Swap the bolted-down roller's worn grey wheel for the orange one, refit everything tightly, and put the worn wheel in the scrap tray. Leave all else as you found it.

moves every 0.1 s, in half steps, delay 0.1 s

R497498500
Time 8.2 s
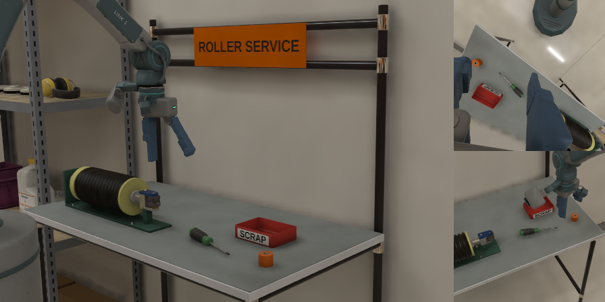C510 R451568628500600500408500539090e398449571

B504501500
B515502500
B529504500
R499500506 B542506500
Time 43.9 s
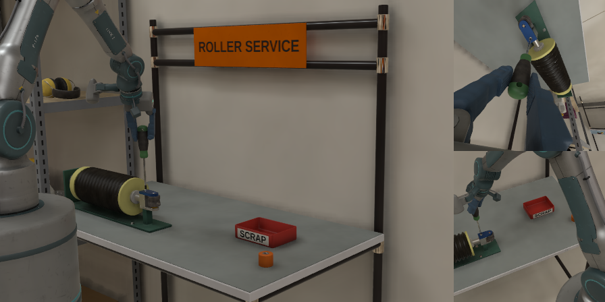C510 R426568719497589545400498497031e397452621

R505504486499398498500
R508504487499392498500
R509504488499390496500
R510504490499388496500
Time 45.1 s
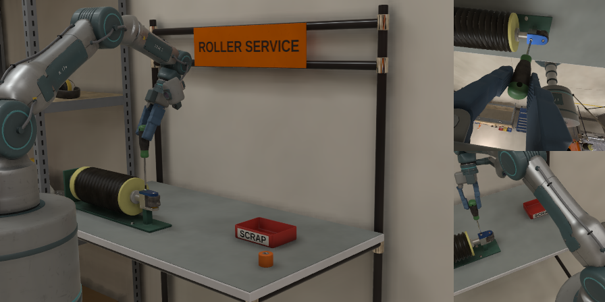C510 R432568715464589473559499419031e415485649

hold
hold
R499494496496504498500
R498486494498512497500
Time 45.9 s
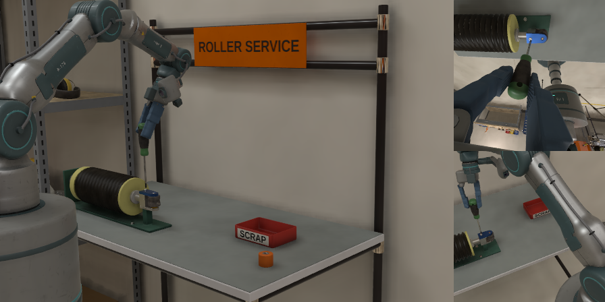C510 R432566714461590481542499409031e414479645

R486494501501618502500
R485496506501620502500
R487496510500620500500
R490494510500618500500
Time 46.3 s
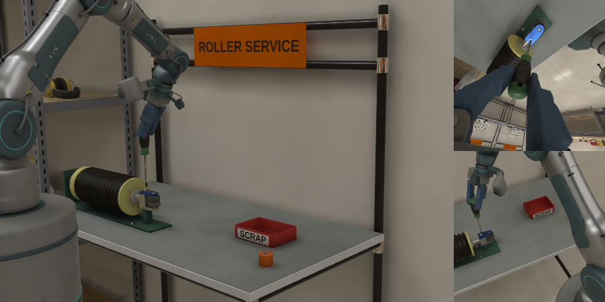C510 R429565714458590513470499405031e411463631

R494494512500612500500
R497496512503608500500
R500496513503594500500
R500494510503578500500
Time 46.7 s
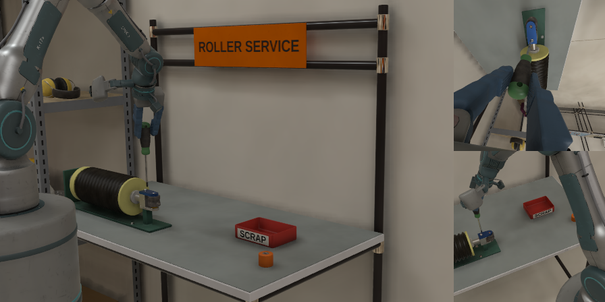C510 R428565717485590542405499469031e401453621

R502494509501568502500
R502496506501560502500
R502496506502556499500
R502496506502556499500
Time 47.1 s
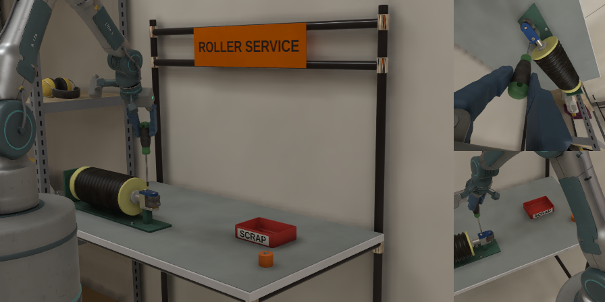C510 R428565720508590543402498521031e395450620

R502496506501556502500
R505496504501560502500
R510498503500566500500
R510498503500576500500
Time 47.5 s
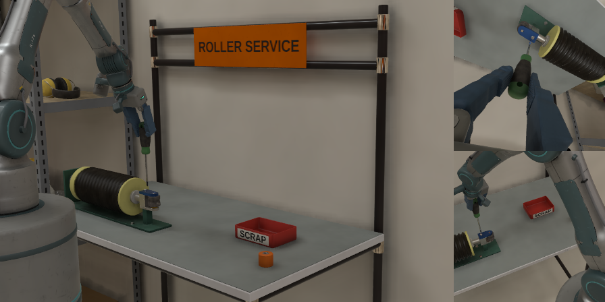C510 R429565721525590536419498559031e391451623

R515498504500592500500
R518496501500608500500
R520498497502616499500
R520498493500618497500
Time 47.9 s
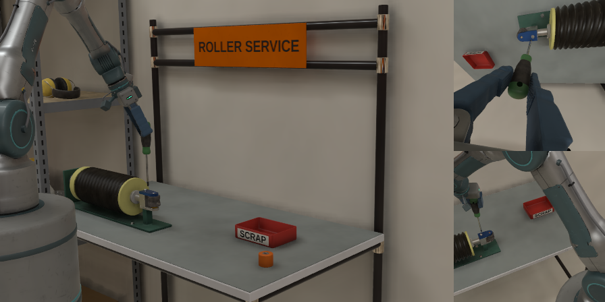C510 R432565722541590513472499596031e388458633

R519498488499618498500
R516498485500616500500
R515498484500610500500
R511498482500594500500
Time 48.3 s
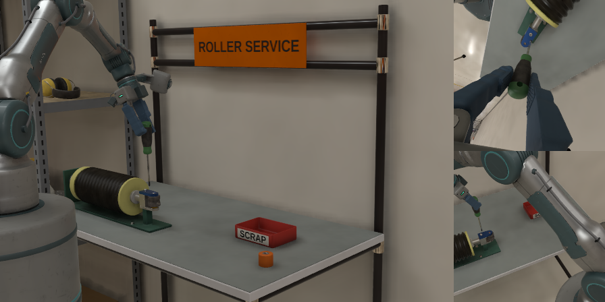C510 R436565721537590477554499584031e392472648

R506498485500566500500
R503498490499540498500
R500498493497518500500
hold
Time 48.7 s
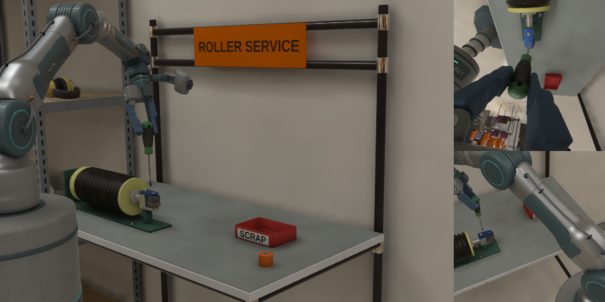C510 R438565718521590461589498546031e399482654

hold
hold
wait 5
R487500500501500502500
R475506504502500503500
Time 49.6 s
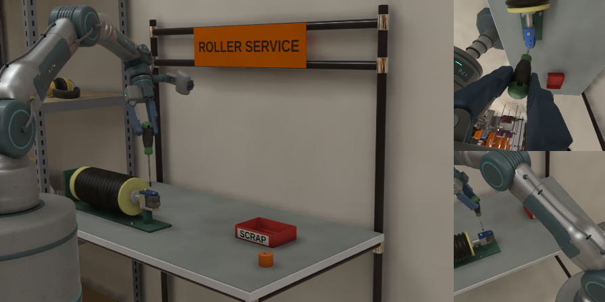C510 R438565718520589460590499544031e399484655

R480510503
R490512500501498502500
R496510495500482500500
R494506492500462500500
